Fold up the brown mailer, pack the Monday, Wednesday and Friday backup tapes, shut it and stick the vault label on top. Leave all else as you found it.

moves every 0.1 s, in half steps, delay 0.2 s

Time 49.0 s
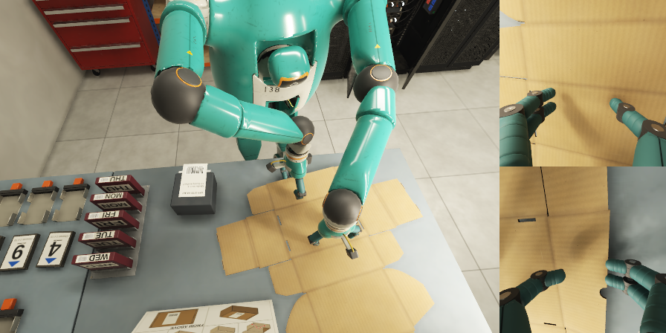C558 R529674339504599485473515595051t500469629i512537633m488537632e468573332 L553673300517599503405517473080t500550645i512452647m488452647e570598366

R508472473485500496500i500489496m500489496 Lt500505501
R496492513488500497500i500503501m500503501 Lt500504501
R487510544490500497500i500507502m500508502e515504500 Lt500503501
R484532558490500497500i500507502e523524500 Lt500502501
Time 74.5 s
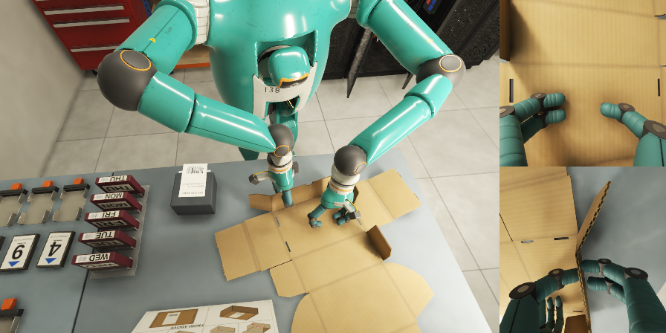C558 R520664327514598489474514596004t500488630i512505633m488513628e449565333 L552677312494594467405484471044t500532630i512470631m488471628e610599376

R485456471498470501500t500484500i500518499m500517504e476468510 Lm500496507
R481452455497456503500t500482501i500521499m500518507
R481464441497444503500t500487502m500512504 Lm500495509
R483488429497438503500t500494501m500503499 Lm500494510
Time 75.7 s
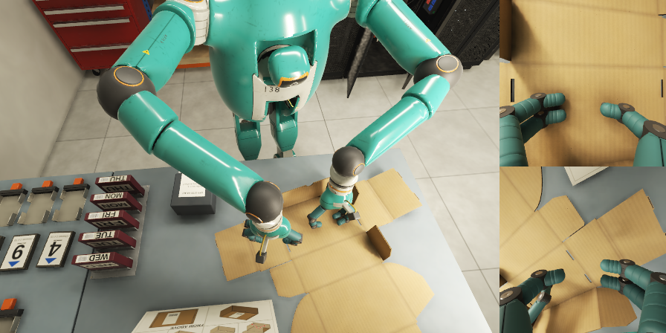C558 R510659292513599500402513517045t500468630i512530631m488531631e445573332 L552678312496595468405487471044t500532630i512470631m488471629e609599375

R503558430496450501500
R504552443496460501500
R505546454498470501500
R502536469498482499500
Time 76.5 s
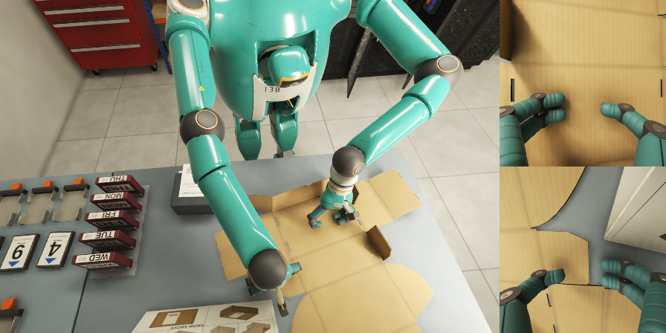C558 R511679273512599504407513467045t500468630i512530631m488531631e472598334 L552677312496595468405486471044t500532630i512470631m488471629e609599375

Lm500489509
hold
Ri500502502m500502502
Ri500503503 Lm500488509
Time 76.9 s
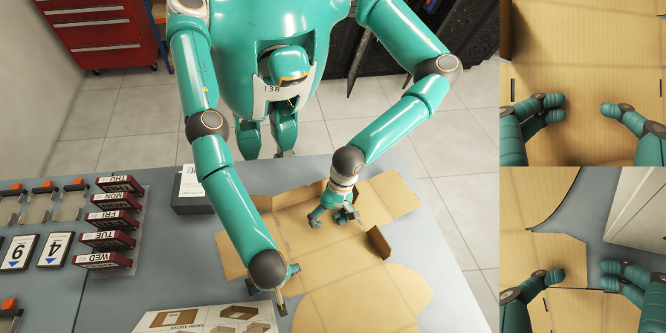C558 R511680273512599504406512467043t500468630i512529629m488529629e475600335 L552677312496594468405486471044t500532630i512470631m488471630e609599375

Rm500503503
Ri500504503
Lm500488509
R503512497m500503504
R517510505i500504504 L500530500m500487509
R537506515501500498500i500505504m500504504 L500528500
R545508517
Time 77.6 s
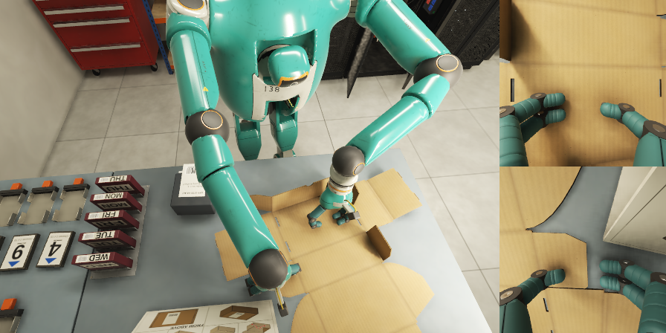C558 R511680273511599503406512468044t500468630i512529629m488530629e475600335 L552677312496595468405486471044t500532630i512470631m488470630e609599375

R535510514m500501502 L502526499
R523506508i500500502 L502524499
R517500507i500497501m500497501
R515488506i500495500m500494500 Lm500487508
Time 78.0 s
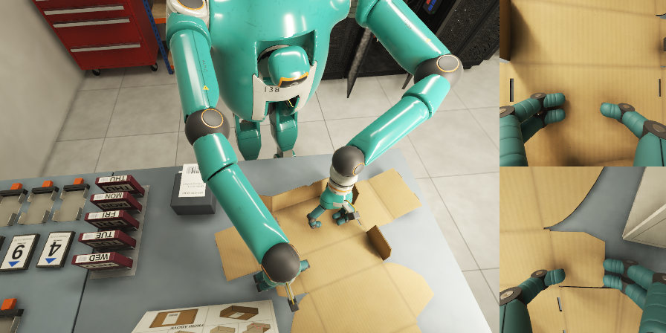C558 R517679275510599502406511468050t500468630i512535632m488535632e475598334 L552677312496595468405486471045t500532630i512470631m488470630e609599375

R515474506i500493499m500492499
R521462506504500493500i500491497m500490497
R531458509506500487500i500489497m500489497
R542462514507500481500i500488496m500487496
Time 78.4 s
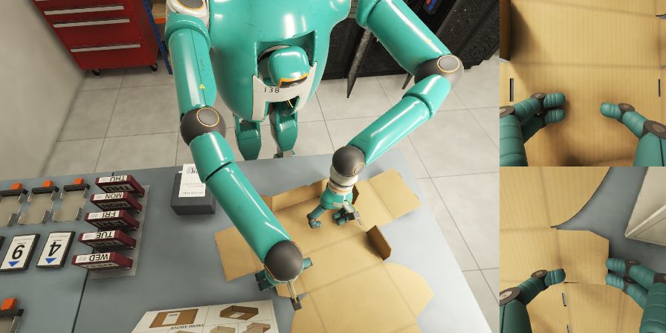C558 R518676276511599503406511468052t500469630i512538634m488538634e473596333 L552677312496595468405486471045t500532630i512470631m488469630e609599375

R553466517508500479500i500487496m500487496
R566480523506498479500i500487496m500486496
R575500527504498478500i500488497m500487497
R574528525498498485500m500493501 L504528499
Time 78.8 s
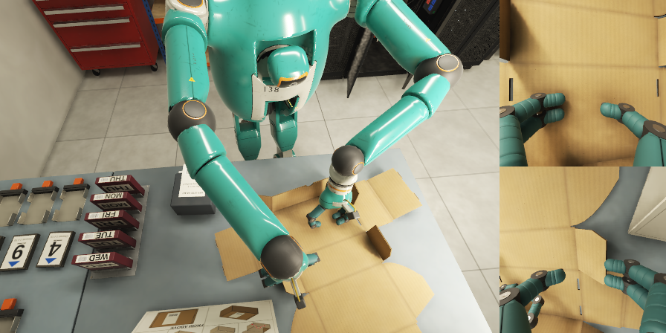C558 R522665277520598506407521469049t500469630i512534631m488535630e469590332 L552677312496594467405486471046t500532630i512470631m488468631e609599375

R562546522494500492500i500501503m500500504
R551548517492500500500i500506504m500504505
R546542513490500506500i500507503m500505503
R535546510492502506500i500507502m500506503
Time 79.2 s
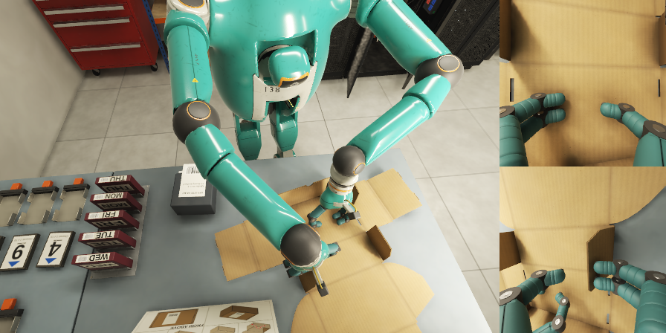C558 R537668282530595505410529468037t500468630i512522627m488522628e471592332 L552677312495594468405485471045t500532630i512470631m488470630e609599375

R523544507497502503500m500505502 Lm500487508
R512530501m500505501
R504516499
Rm500504502
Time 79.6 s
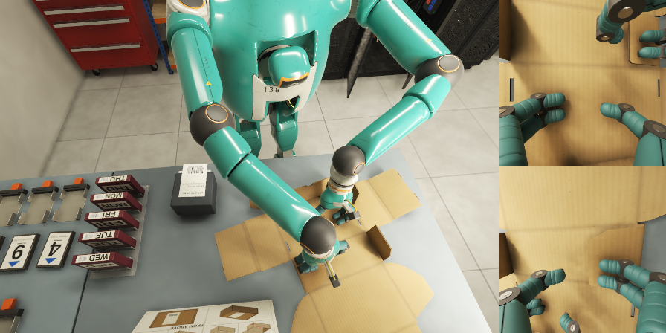C558 R544676285526596499409525467043t500469630i512529630m488527630e479596335 L552677312495594467405485471045t500532630i512470631m488470630e609599375

Rm500505503
hold
Rm500506504
Rt500504500i500498501m500502504
R495498495503498503500t500506500i500495501m500497503 Lm500487507
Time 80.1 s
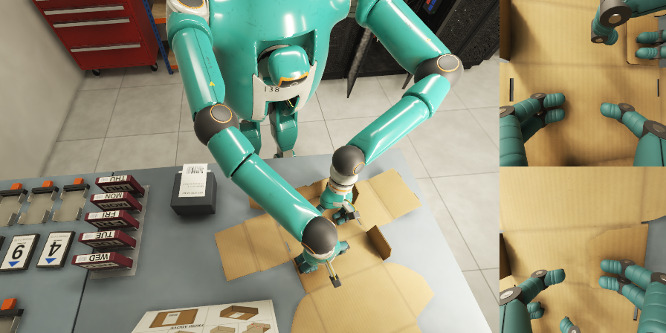C558 R544676285526597499409524467044t500468630i512530630m488528629e480597335 L552677312495594467405485471045t500532630i512470631m488469630e609599375

R484478489506500508500t500506500m500497502
R471466479506500516500i500495500m500495501
R457464469504500524500t500502500i500495500m500495500
R452482472502500523500t500502500i500495500m500495500
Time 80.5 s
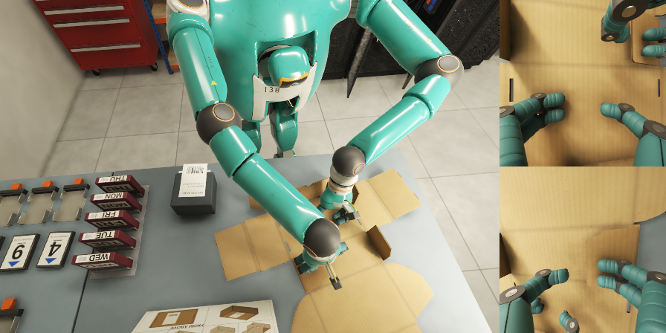C558 R542673284521598502408521467035t500474630i512526631m488526631e481596335 L552677312495594467405485471045t500532630i512470631m488469630e609599375

R451496474498500520500t500502500i500495500m500494500 Lm500487508
R453508474498500516500t500503500i500495500m500495500
R458510478496500513500t500503500i500495500m500495500
R473510486497500510500t500504500i500495500m500494500
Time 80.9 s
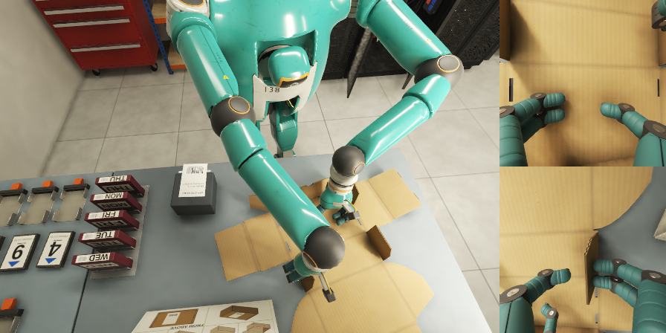C558 R531669278506600501406506467027t500476630i512521631m488519631e489594338 L552677312495594467405485471045t500532630i512470631m488469630e609599375

Rt500504500i500495500m500495500
Rt500504500i500495500m500494500
Rt500504499i500495499m500494499
Rt500505499i500495499m500494499 Lm500486508
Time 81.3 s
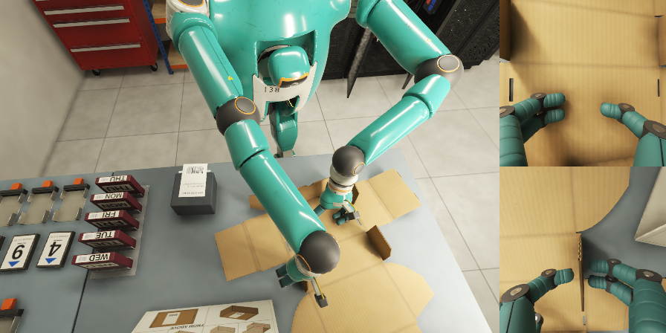C558 R527670276501600500406501467017t500480630i512515631m488513631e491596339 L552677312495594467405485471045t500532630i512470631m488469630e609599375

Rt500505500i500495500m500495500
Rt500504500i500495500m500495500
Rt500504500i500495500
Rt500505500i500495500
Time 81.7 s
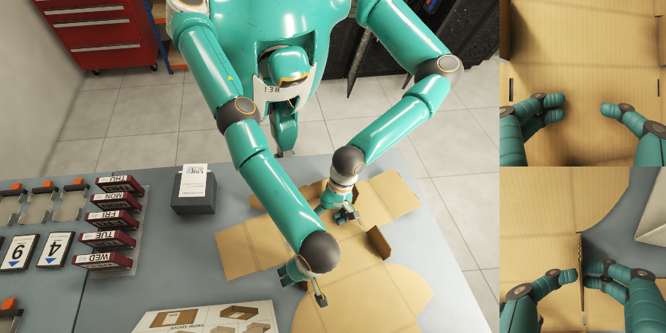C558 R527670276501600500406500467005t500486630i512509631m488507631e491596339 L552677312495594467405485471045t500532630i512470631m488469630e609599375

Rt500501499i500499500
Rt500503497i500498498m500496498
Rt500506495i500496496m500493496
Rt500508494i500495496m500493495
hold
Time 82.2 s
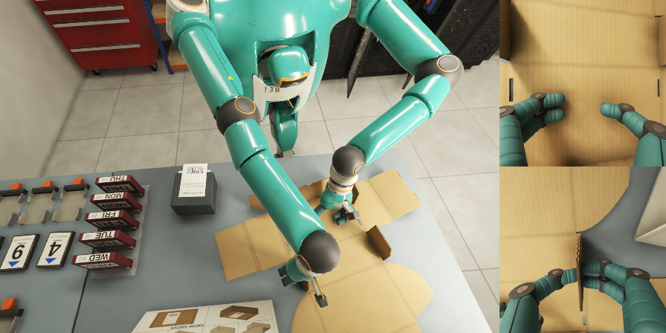C558 R527670276501600500406500467000t500488630i512506631m488505631e491596339 L552677312495594467405485471045t500532630i512470631m488469630e609599375

R501500498t500508496i500495498m500492496
R499496502496502499500
R497492510494502498500
R491490516494500498500m500491495e425452471
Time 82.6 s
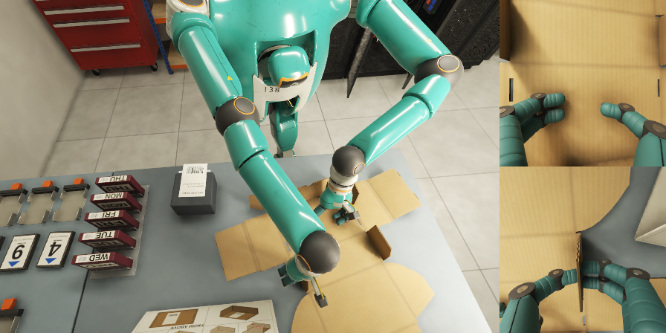C558 R527670276500600499405500467000t500489629i512505629m488505630e491596339 L552677312495594467405485471045t500532630i512470631m488469630e609599375

R493490523491500495500e429448478
R491488531485500494500t500509495i500494497m500491494e422444482 Lm500487508
R487490538481500493500
R484494543477500492500
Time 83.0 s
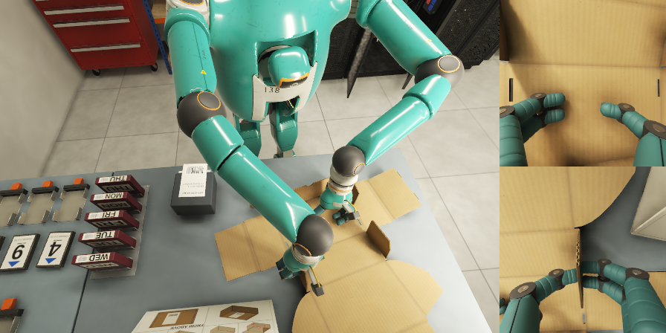C558 R525668279503600492405500468000t500489630i512505629m488504631e475586332 L552677312495594468405485471045t500532630i512470631m488469630e609599375

R485502546474500490500
R486508548472500490500
R488516544474498490500
R489520540477498492500
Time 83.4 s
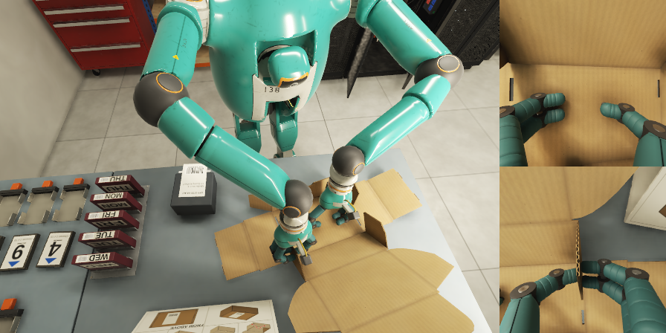C558 R522666287509596473405500468000t500489630i512505629m488504631e460575331 L552677312495594467405485471045t500532630i512470631m488469630e609599375

R491524533483500493500
R492526527487500496500
R493526525488500497500t500509494i500495499m500491494
R494526521490498497500
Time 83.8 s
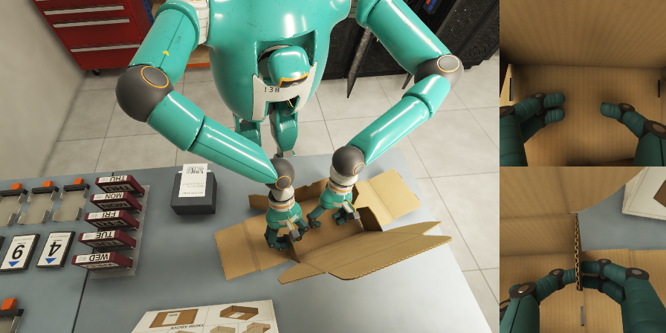C558 R520669294515589458405501468000t500489630i512505629m488504631e454571331 L552677312495594467405485471045t500532630i512470631m488469630e609599375

R498520516494498498500e498512499
hold
R501506502
hold
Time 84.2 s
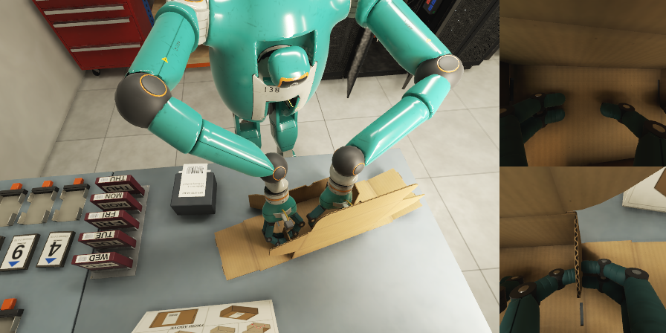C558 R519673297517586452405500467000t500489630i512505630m488504631e452575331 L552677312495594468405485471045t500532630i512470631m488469630e609599375

hold
L507502506501500504500
L509476513503500505500
L512442518505502505500
L511412522505502505500m500498500
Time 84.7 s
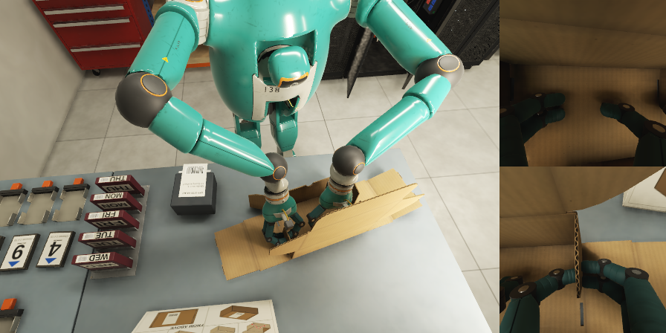C558 R519673297517586452405500467000t500489630i512505630m488504631e452575331 L552676312495595468405485471045t500532630i512470631m488468633e610598375

L515402527507502504500m500509495
L531414531509502505500m500512493
L571444535509500505500
L609478539510500503500
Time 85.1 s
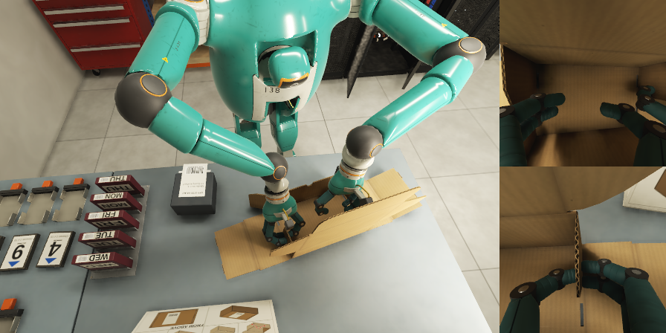C558 R519672297517586452405500467000t500489630i512505631m488504631e452574331 L555660317492596472406484471049t500531630i512470631m488460636e617589378

L632496541510500503500
L632504539508500502500e575484581
L628516538509500505500e561490578
L620530538510500507500
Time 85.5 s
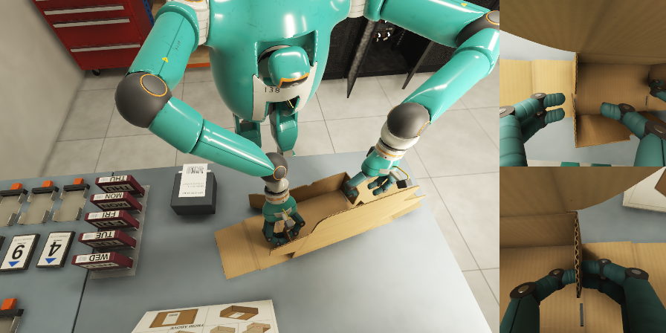C558 R519673297517586452405500467000t500489630i512505630m488504631e452574331 L575652325490597478406483471045t500532630i512470631m488469631e632583391

L609550533514500510500
L594568529515502513500
L571576522513502514500
L549576516509500513500
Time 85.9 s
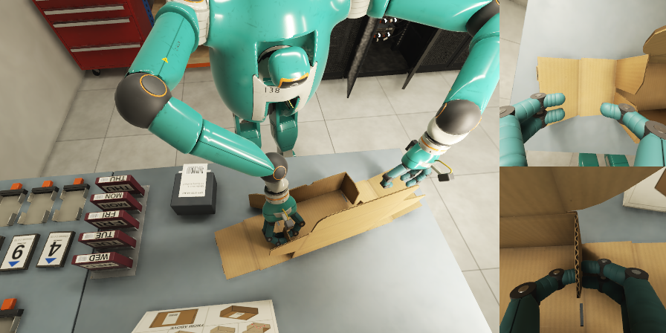C558 R519673297517586452405500467000t500489630i512505630m488504631e452574331 L601657334484598485407480469045t500532630i512470631m488469631e643583407

L526570510504500509500
L507556504498500508500
L490534497
L481516495
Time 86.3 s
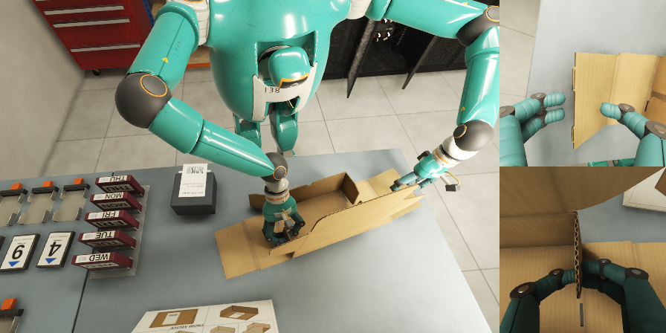C558 R519673297517586452405500467000t500489630i512505630m488504631e452574331 L612673337475596491409473469045t500531630i512470631m488469631e645591410

L468504489
L458498486
L457482484
L458466486
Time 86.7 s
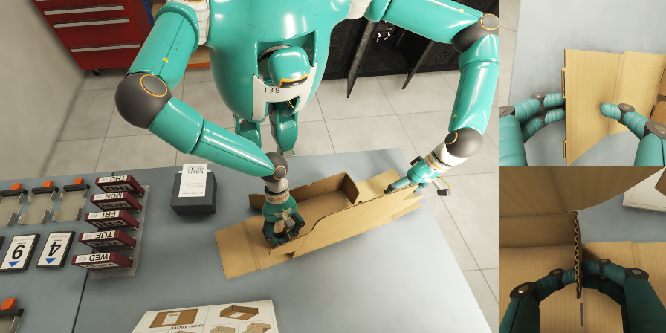C558 R519673297517586452405500467000t500489630i512505630m488504631e452574331 L608677336473596490410471469045t500531630i512470631m488469631e643594409

Rm500490493 L454458485498500499500
L451458484496500501500e493476481
L451454484491502502500
L452450484491502502500
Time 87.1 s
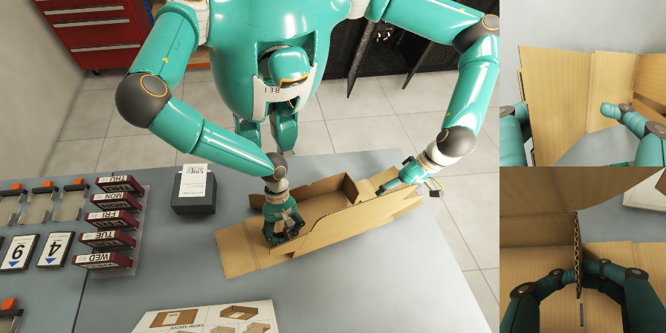C558 R519673297517586452405500467000t500489630i512505630m488504631e452575331 L599671333473596489409471469045t500531630i512469631m488469631e641592404

L451446484491500504500
L447446483490500506500m500501500
L441450479488500505500
L436456478488502507500
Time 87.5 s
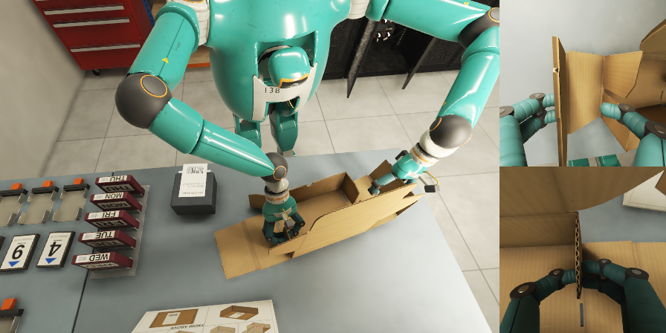C558 R519673297517586452405500467000t500489630i512505630m488504631e452575331 L588660329472595483410468471046t500531630i512468631m488469631e640587402

L429464478485502508500i500502500m500502500
L424474476483502508500i500501500
L425488477486502506500m500502500
L430498476488502505500i500499500
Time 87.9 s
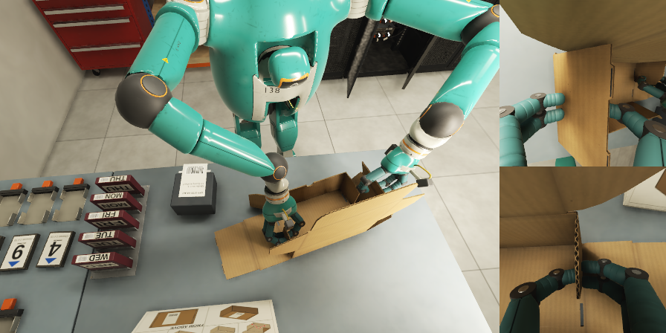C558 R519673297517586452405500467000t500489630i512505630m488504631e452575331 L575650325468591475411462475045t500532630i512470631m488469630e638585398

L438506478490502506500
L439512481492502506500m500503501e473514472
L448528485i500502500m500505502e475520476
Ri500490494m500491494 L463540490t500496498i500504500m500507503e485528487
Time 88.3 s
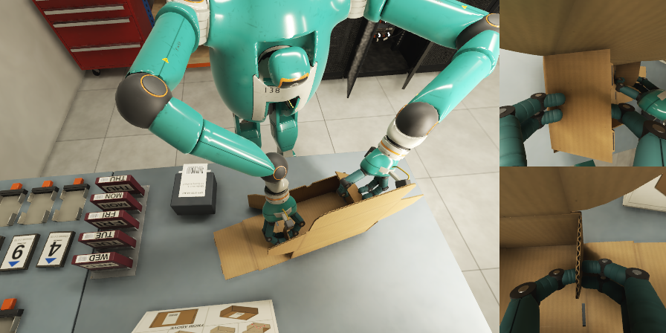C558 R519673297516586452405500468000t500489630i512506631m488504631e452575331 L562648320465588467412458480048t500532630i512470631m488465628e633587392

Ri500487493 L488538499498500508500t500492496i500506500m500508503e501526502
L509526505499500510500t500488495i500507501m500509505
L532502513501500511500
L550476520501500511500t500490496m500504506
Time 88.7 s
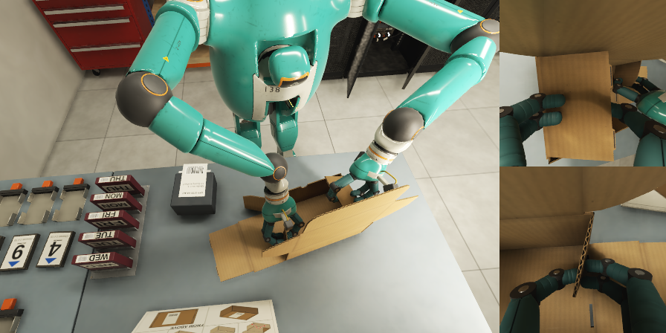C558 R519673297516586452405500468000t500489630i512509633m488504630e452575331 L557651319466588466411458481049t500535632i512471627m488468623e630587389

L577462528503498511500i500502502m500502505
L603460531503498511500t500506501i500493502m500494503
L616478537504500507500
L620498540507502506500m500495501
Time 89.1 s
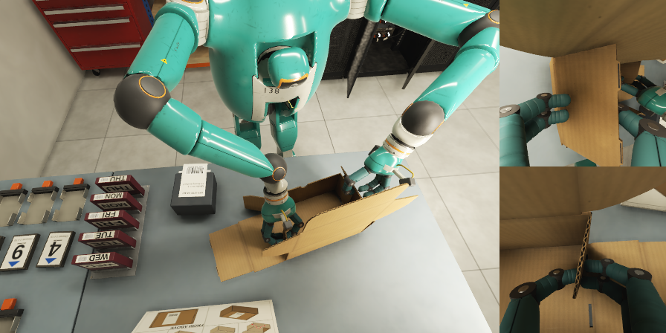C558 R518673297516586452405500468000t500489630i512508632m488504630e452575331 L567646322462587468413454481031t500524628i512477629m488475629e638585397

L616510539509500505500t500503501
L609516535507500504500
L586516528506500502500
L559512519506500502500
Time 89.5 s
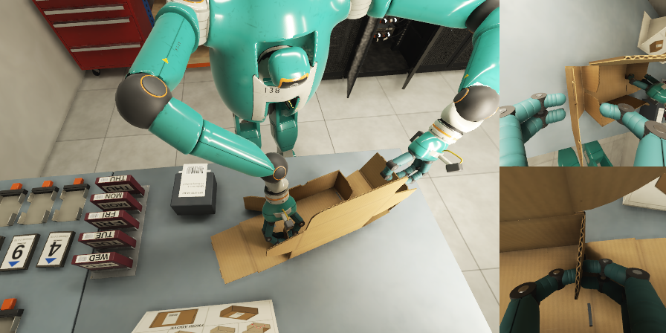C558 R519673298516586452405500468000t500489630i512506632m488504630e452575331 L592644331458586471415451479044t500531629i512470630m488470630e647583415

L529506508
Ri500491493m500492496 L510504503
hold
hold
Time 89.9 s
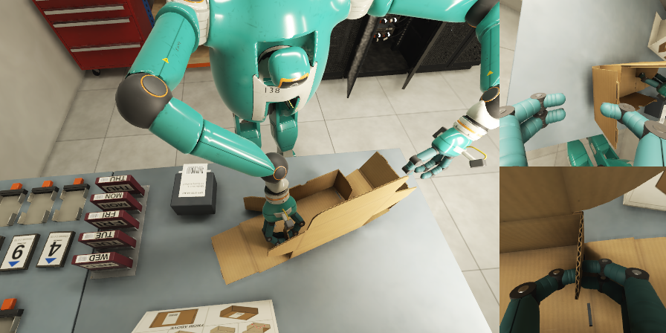C558 R519673298516586452405500467000t500489630i512506632m488504630e452575331 L606646335456586474416450477045t500532630i512470630m488470630e650583422

L492522514500496500500
L486544527500492500500e505500518
L484564529500490500500
L481570517500492500500
